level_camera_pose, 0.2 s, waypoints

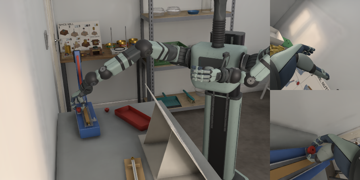R -317 671 1444, -1 100 1, -84 -1 54, 32, tips 13 17 104, 20 62 105, 5 62 105, -9 33 55. L 225 399 1191, -97 -17 19, 17 10 98, 81, tips 13 10 103, 18 -89 104, 3 -89 105, -11 -90 102. Base. Camera 755, -1 37 93, 100 4 0
R421668611499600501416499554032t500500500i500500500m500500500r500500500 L556600548403483519517510598081t500500500i500500500m500500500r500500500 B500500500

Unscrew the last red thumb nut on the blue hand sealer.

R421668611499600501415499553028t500503500i500497500m500496500
